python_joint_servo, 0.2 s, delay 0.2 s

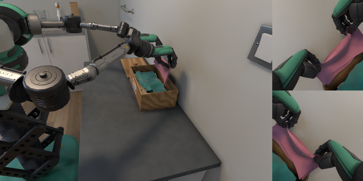R joints 87 31 -72 74 32 -45 42, 767 -125 995, 50 -1 -87, 85 22 49, 0, tips 17 43 122, 22 56 125, 4 54 125, -12 50 122, -28 52 110. L joints 94 22 -85 66 34 -40 49, 776 55 986, 50 -1 -86, -83 28 -49, 0, tips 16 -44 122, 20 -59 126, 4 -56 124, -12 -52 122, -28 -54 109. Torso joints 210. Base. Camera 452 -741 1312, 21 80 -56, 97 -24 2
right.servo_j([1.515, 0.548, -1.253, 1.299, 0.555, -0.782, 0.727])
right.gripper.move(0.000)
right.move_thumb(0.017, 0.043, 0.122)
right.move_index(0.022, 0.056, 0.125)
right.move_middle(0.004, 0.054, 0.125)
right.move_ring(-0.012, 0.050, 0.122)
right.move_little(-0.028, 0.052, 0.110)
left.servo_j([1.645, 0.393, -1.477, 1.159, 0.593, -0.698, 0.850])
left.gripper.move(0.000)
left.move_thumb(0.016, -0.044, 0.122)
left.move_index(0.020, -0.059, 0.126)
left.move_middle(0.004, -0.056, 0.124)
left.move_ring(-0.012, -0.052, 0.122)
left.move_little(-0.028, -0.054, 0.109)
torso.move(0.210)
base.move(0.000, 0.000, 0.000)

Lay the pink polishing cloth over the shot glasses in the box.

right.servo_j([1.480, 0.518, -1.259, 1.238, 0.519, -0.733, 0.729])
right.move_thumb(0.017, 0.059, 0.115)
right.move_index(0.021, 0.044, 0.120)
right.move_middle(0.004, 0.050, 0.123)
left.servo_j([1.600, 0.385, -1.475, 1.151, 0.533, -0.677, 0.887])
left.move_thumb(0.017, -0.059, 0.115)
left.move_index(0.020, -0.046, 0.121)
left.move_middle(0.005, -0.052, 0.123)
